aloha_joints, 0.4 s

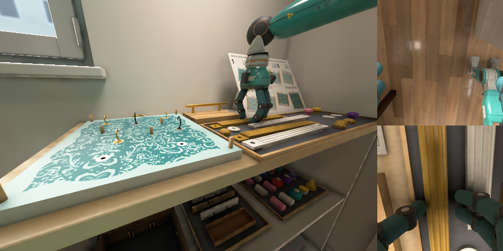R joints 113 97 -90 110 -80 77 35, 473 -375 829, 0 0 -100, -100 -1 0, 33, tips 0 -25 145, 12 25 146, -12 25 146. L joints 97 124 -53 131 -65 93 -52, 330 396 954, -2 8 -100, 2 -100 -8, 126, tips 0 75 145, 12 -74 147, -12 -74 147. Torso joints 356. Base. Head -23 17. Camera 178 -36 923, 88 -37 -30, -39 -92 0
[1.698, 2.160, -0.924, 2.285, -1.132, 1.631, -0.908, 1.00, 0.000, 0.075, 0.145, 0.012, -0.074, 0.147, -0.012, -0.074, 0.147, 1.978, 1.701, -1.574, 1.921, -1.401, 1.335, 0.619, 0.26, 0.000, -0.025, 0.145, 0.012, 0.025, 0.146, -0.012, 0.025, 0.146, 0.356, 0.000, 0.000, 0.000, -0.399, 0.299]

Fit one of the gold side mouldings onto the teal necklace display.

[1.698, 2.159, -0.924, 2.285, -1.132, 1.631, -0.907, 1.00, 0.000, 0.075, 0.146, 0.012, -0.074, 0.147, -0.012, -0.074, 0.147, 1.968, 1.710, -1.575, 1.939, -1.407, 1.324, 0.627, 0.25, 0.000, -0.026, 0.146, 0.012, 0.024, 0.147, -0.012, 0.024, 0.147, 0.356, 0.000, 0.000, 0.000, -0.396, 0.300]
